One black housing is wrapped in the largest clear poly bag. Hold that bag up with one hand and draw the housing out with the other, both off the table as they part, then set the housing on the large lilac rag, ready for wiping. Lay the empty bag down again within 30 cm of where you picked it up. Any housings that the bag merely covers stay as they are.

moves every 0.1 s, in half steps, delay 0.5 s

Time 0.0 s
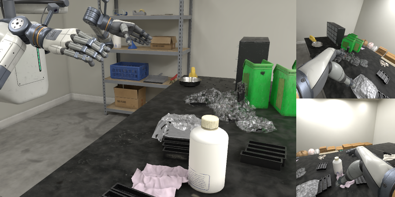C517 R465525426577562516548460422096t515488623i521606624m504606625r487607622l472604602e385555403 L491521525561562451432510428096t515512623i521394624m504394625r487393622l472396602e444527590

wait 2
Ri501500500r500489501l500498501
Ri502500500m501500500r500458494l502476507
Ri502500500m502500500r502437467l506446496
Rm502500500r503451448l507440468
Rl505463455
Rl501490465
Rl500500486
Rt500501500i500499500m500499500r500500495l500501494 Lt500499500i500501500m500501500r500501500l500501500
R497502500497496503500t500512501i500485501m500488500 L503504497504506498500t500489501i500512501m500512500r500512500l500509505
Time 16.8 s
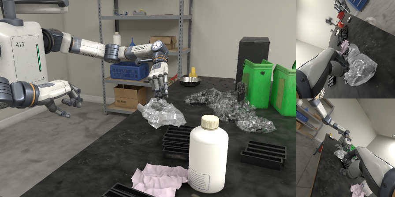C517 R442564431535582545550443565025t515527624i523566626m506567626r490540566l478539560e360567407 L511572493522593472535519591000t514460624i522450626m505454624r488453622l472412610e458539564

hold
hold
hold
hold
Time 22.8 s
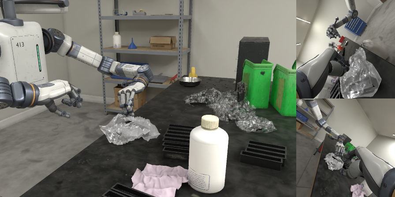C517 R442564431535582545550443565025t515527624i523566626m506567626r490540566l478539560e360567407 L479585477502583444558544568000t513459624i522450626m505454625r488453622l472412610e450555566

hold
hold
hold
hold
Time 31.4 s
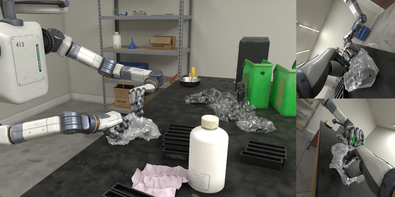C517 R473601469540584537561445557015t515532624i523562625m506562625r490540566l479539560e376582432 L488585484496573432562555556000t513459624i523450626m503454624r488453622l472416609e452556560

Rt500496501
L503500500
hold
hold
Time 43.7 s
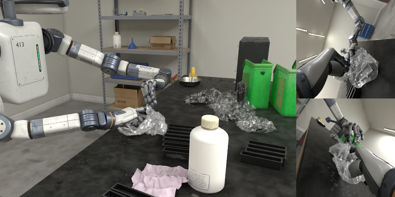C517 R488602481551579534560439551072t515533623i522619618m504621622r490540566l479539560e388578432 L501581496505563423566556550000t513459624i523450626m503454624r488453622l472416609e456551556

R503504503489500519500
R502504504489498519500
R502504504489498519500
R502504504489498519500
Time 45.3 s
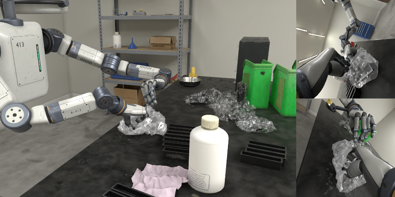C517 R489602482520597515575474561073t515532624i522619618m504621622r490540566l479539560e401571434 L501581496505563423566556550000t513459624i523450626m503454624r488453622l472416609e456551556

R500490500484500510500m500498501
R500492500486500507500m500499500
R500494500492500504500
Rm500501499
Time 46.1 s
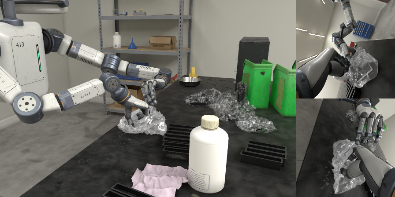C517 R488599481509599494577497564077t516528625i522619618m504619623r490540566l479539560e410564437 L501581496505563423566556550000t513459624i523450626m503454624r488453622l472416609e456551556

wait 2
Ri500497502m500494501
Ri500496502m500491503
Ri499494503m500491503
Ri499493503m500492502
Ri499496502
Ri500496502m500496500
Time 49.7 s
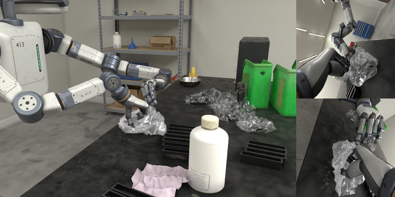C517 R488599481509599493577498564061t516528625i522604625m503603625r490540566l479539560e410563437 L501581496505563423566556550000t513459624i523450626m503454624r488453622l472416609e456551556

Ri500497501
Ri500499500
Ri500501500
Ri500501500
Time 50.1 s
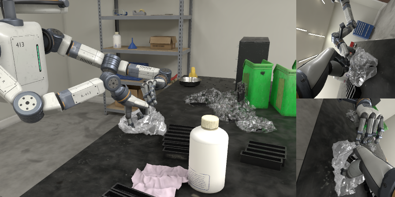C517 R488599481509599493577498564060t516528625i521602625m504602625r490540566l479539560e410563437 L501581496505563423566556550000t513459624i523450626m503454624r488453622l472416609e456551556

Ri500501500
hold
hold
hold
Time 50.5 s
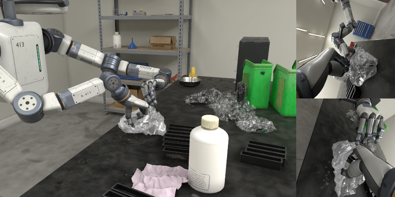C517 R488599481509599493577498564059t516528625i521600625m504602625r490540566l479539560e410563437 L501581496505563423566556550000t513459624i523450626m503454624r488453622l472416609e456551556

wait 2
Rt498491500i501504499m500493501
Rt500507499m500492500
Rt501516497m500493500
Rt502516497i500504498m500495499
Rt502516496m500493500
Rt503515496m500491500
Rt503515495
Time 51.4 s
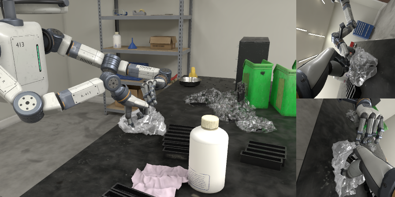C517 R488599481509599493577498564061t515526625i521603625m504601625r490540566l479539560e410563437 L501581496505563423566556550000t513459624i523450626m503454624r488453622l472416609e456551556

Rt502512495m500492499
Rt501507497
Rm500496500
Rm500498500
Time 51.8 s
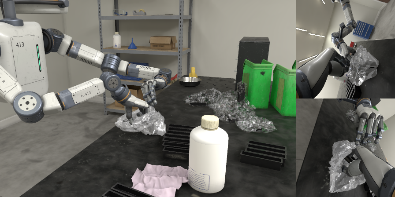C517 R488599481509599493577498564043t517541622i521603625m504595625r490540566l479539560e410563437 L501581496505563423566556550000t513459624i523450626m503454624r488453622l472416609e456551556

hold
hold
hold
hold
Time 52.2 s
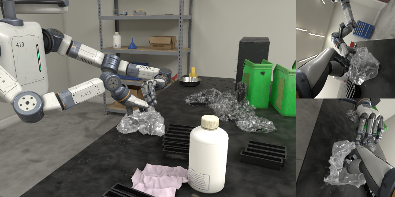C517 R488599481509599493576498564025t519556617i521601626m504591625r490540566l479539560e410563437 L501581496505563423566556550000t513459624i523450626m503454624r488453622l472416609e456551556

Ri500504499m500502500
Ri501504499m500504501
Rm500505501
hold
Rm500500499
Rm500497499
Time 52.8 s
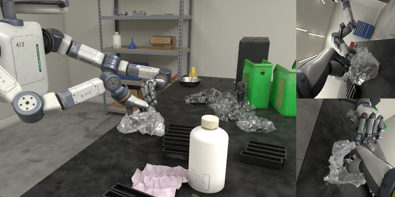C517 R488599481509599493576498564025t520557616i521602625m504591625r490540566l479539560e410563437 L501581496505563423566556550000t513459624i523450626m503454624r488453622l472416609e456551556

hold
Ri500502499m500497500
Rm500496500
Rm500495500
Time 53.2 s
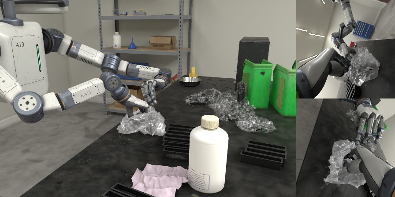C517 R488599481509599493577498564029t520557616i522605625m504597626r490540566l479539560e410563437 L501581496505563423566556550000t513459624i523450626m503454624r488453622l472416609e456551556

hold
hold
Rm501499501
Rm501500501
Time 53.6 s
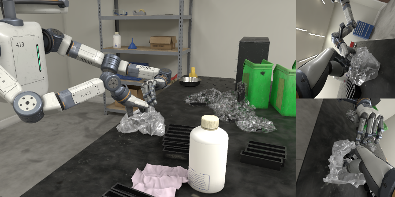C517 R488599481509599493577498564027t520557616i522604625m504594625r490540566l479539560e410563437 L501581496505563423566556550000t513459624i523450626m503454624r488453622l472416609e456551556

Rm501501501
Rm500502500
Rm499502499
Rm499502498
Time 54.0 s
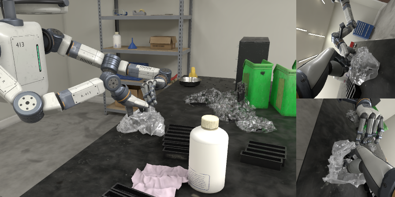C517 R488599481509599493576498564025t520557616i522602625m504592625r490540566l479539560e410563437 L501581496505563423566556550000t513459624i523450626m503454624r488453622l472416609e456551556

Ri501504499m500500499
Rm500499500
hold
Rm500497501
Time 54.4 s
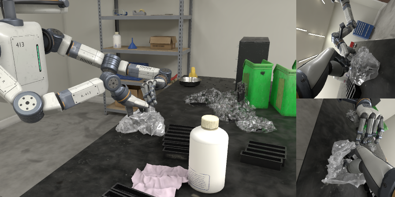C517 R488599481509599493577498564026t520558616i522603625m505594626r490540566l479539560e410563437 L501581496505563423566556550000t513459624i523450626m503454624r488453622l472416609e456551556

Ri500502499m500496501
Rm500495501
Ri500503499m500495500
Rm500495499
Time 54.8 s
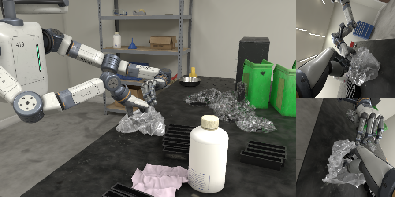C517 R488599481509599493577498564028t520558616i522605624m504595625r490540566l479539560e410563437 L501581496505563423566556550000t513459624i523450626m503454624r488453622l472416609e456551556

Ri501503499m500496499
Rm500497499
Rm500499499
hold
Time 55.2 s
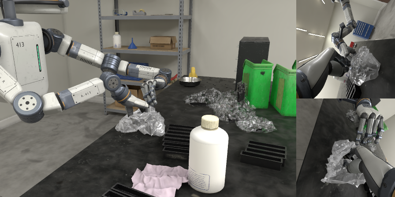C517 R488599481509599493577498564027t520558616i523605624m504593626r490540566l479539560e410563437 L501581496505563423566556550000t513459624i523450626m503454624r488453622l472416609e456551556

Rm500501500
Ri500503499m500501501
hold
Rm500499500
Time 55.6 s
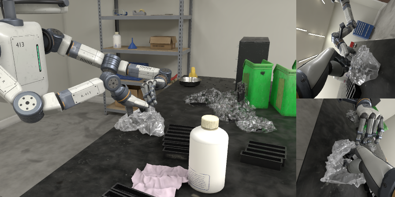C517 R488599481509599493576498564026t520558616i523605624m504592625r490540566l479539560e410563437 L501581496505563423566556550000t513459624i523450626m503454624r488453622l472416609e456551556

Ri500502499m500497500
Rm500495500
Ri500503499m500494500
Rm500494500
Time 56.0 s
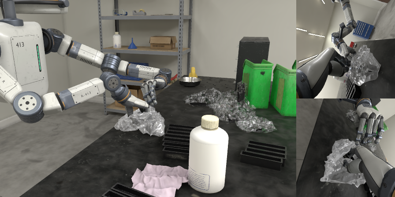C517 R488599481509599493577498564029t520557616i524607624m504595625r490540566l479539560e410563437 L501581496505563423566556550000t513459624i523450626m503454624r488453622l472416609e456551556

hold
hold
Rm501497500
Rm501498500
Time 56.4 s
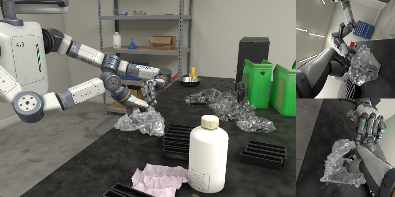C517 R488599481509599493577498564027t520557616i523606624m504593625r490540566l479539560e410563437 L501581496505563423566556550000t513459624i523450626m503454624r488453622l472416609e456551556

Rm501499500
hold
Ri498501500m500506500
Rm500508500
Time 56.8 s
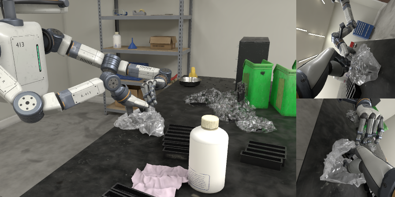C517 R488599481509599493576498564027t520557616i524607624m504592625r490540566l479539560e410563437 L501581496505563423566556550000t513459624i523450626m503454624r488453622l472416609e456551556

Ri498501500m499509500
Rm499501500
Rm500497500
Rm500496500
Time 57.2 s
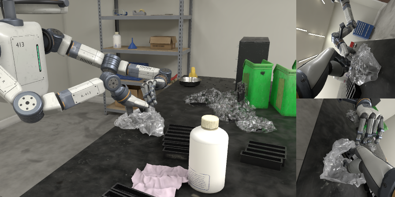C517 R488599481509599493576498564029t520557616i524608623m505594625r490540566l479539560e410563437 L501581496505563423566556550000t513459624i523450626m503454624r488453622l472416609e456551556

hold
Rm500499500
Rm500499500
hold
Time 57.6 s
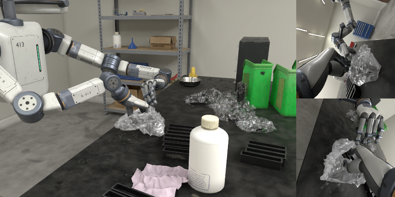C517 R488599481509599493577498564032t520557616i521608623m504601625r490540566l479539560e410563437 L501581496505563423566556550000t513459624i523450626m503454624r488453622l472416609e456551556

hold
Ri500502499
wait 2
Ri500504499
hold
Ri500502499
Ri500497501
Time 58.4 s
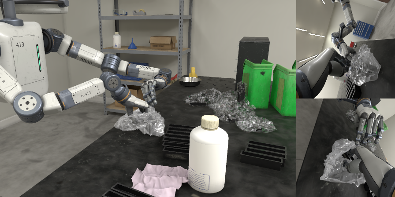C517 R488599481509599493577498564030t520557616i521607624m504597625r490540566l479539560e410563437 L501581496505563423566556550000t513459624i523450626m503454624r488453622l472416609e456551556

Ri500495502
hold
hold
Ri500501500
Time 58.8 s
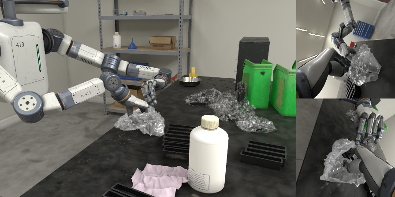C517 R488599481509599493577498564031t520558616i521609623m504597625r490540566l479539560e410563437 L501581496505563423566556550000t513459624i523450626m503454624r488453622l472416609e456551556

hold
Ri500502499
Ri500503499
hold
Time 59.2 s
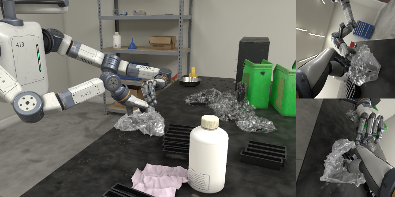C517 R488599481509599493577498564029t520558616i521605625m504597625r490540566l479539560e410563437 L501581496505563423566556550000t513459624i523450626m503454624r488453622l472416609e456551556

hold
R502502501503500497500i500499500
R503504500505500494500i500499500
R503506500506500492500i500497501
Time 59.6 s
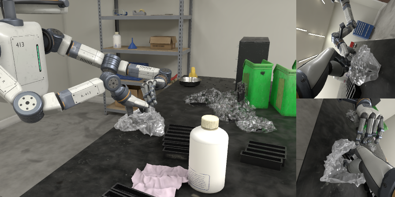C517 R488599481509599493577498564029t520558616i521605625m504597625r490540566l479539560e410563437 L501581496505563423566556550000t513459624i523450626m503454624r488453622l472416609e456551556

R502506501506498492500i500495501
R502502501505500494500
Ri500496501
R501500498500500500500i500495501
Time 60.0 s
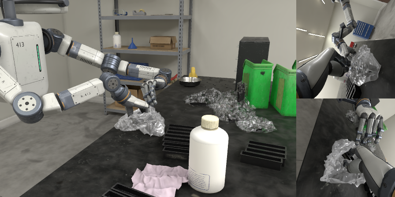C517 R489599481510599494576496564030t520558616i521606624m504597625r490540566l479539560e410564437 L501581496505563423566556550000t513459624i523450626m503454624r488453622l472416609e456551556

hold
hold
Ri500498500
Ri500495501m500489500
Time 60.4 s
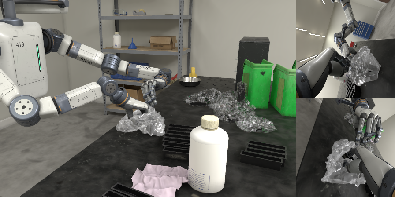C517 R489600482515599499576489564027t520558616i521601625m504597625r490540566l479539560e407566436 L501581496505563423566556550000t513459624i523450626m503454624r488453622l472416609e456551556

Ri500493501m500484499
hold
Ri500496500
hold
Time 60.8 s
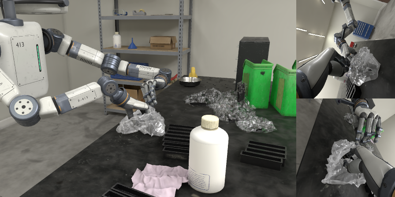C517 R489600481515599498576490564025t520558616i521598626m504597625r490540566l479539560e407566436 L501581496505563423566556550000t513459624i523450626m503454624r488453622l472416609e456551556

Ri500498500
Ri500497500
Ri500496500
hold
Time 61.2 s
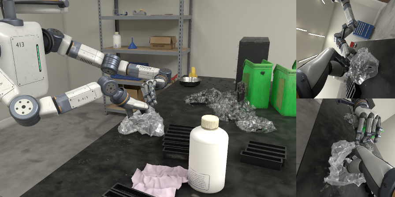C517 R489600481515599498576490564015t519557617i521591627m504583625r490540566l479539560e407566436 L501581496505563423566556550000t513459624i523450626m503454624r488453622l472416609e456551556

hold
hold
R500500503
R503500505499500502500
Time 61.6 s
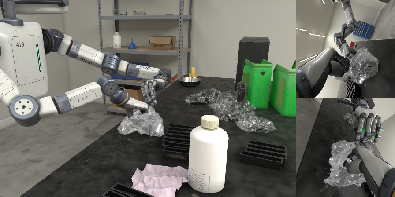C517 R489600481515599498576490564013t519557616i521588626m504582625r490540566l479539560e407566436 L501581496505563423566556550000t513459624i523450626m503454624r488453622l472416609e456551556

R508498506496500505500
R511498509496500505500
R511498512496500505500
R509498511496500505500i500499500
R508498509496500505500i500498500
R506498505
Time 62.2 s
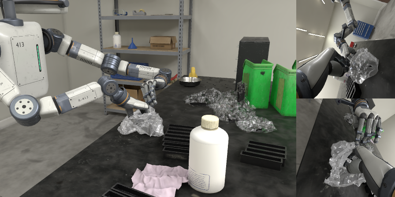C517 R490600482514599498576490564011t519557616i521586626m504581625r490540566l479539560e408565436 L501581496505563423566556550000t513459624i523450626m503454624r488453622l472416609e456551556

R503500503499500502500
R502500501
hold
hold
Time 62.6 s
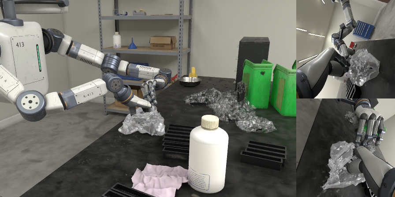C517 R492599484511599495576495564011t519558616i521585626m504581624r490540566l479539560e412563439 L501581496505563423566556550000t513459624i523450626m503454624r488453622l472416609e456551556

R500500500501500498500 L500500500
R500502500504500495500 Lt504489496i498506498m501499500r499494501l500501500
R500504497506500492500 L502502501t503508500i499490501m500483502r499484501
R498504496508500491500 L502500504t502524501i500475501m500474502r499475501l500501500
R497504495509500489500 L501496511503496503500t502527501i500472500m500472501r500475500l500501500
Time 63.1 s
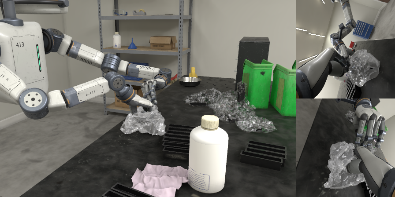C517 R492599484510599494576496565010t519558616i521583626m504581624r490540566l479539560e413562440 L501581497505563423565556550000t513459624i523450626m503454624r488453622l472416609e456551556

R497504497509498489500 L502490520505492507500i500477497m501483499r501487499
R498504499508498491500 L502482528507486511500t500508500i499487497m501491499r501491498
R500506497508500491500 L504476532508482515500i499496499
R500506497509500489500 L508482525510478519500i499500501
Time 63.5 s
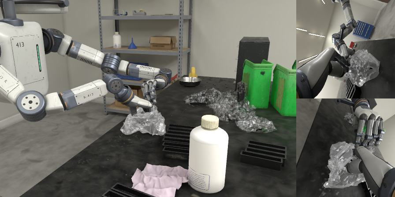C517 R492600484514599498576491564010t520558616i521584626m504581624r490540566l479539560e411563439 L502581497505563423566556550001t514462623i522446627m503445626r487442623l472417609e456550555

R500506497509498489500 L512494513509476523500r500499500
R500506497509498489500 L516504503509474523500
R501504498509498489500 L518508500509474523500
R498504499508498491500 L520508498511474525500
